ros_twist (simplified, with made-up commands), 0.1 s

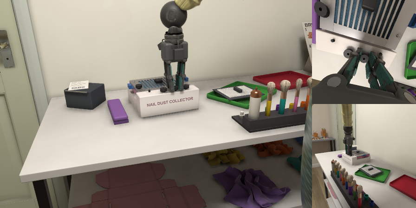R 694 8 107, 0 0 -100, -24 -97 0, 21. Base. Camera -50 513 387, 81 -46 -37, -51 -86 -4

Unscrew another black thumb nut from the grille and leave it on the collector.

twist: {linear: {x: 0.000, y: 0.000, z: 0.000}, angular: {x: 0.00, y: 0.00, z: 0.00}}
gripper: {position: 0.037}
cmd_vel: {linear: {x: 0.000, y: 0.000}, angular: {z: 0.00}}
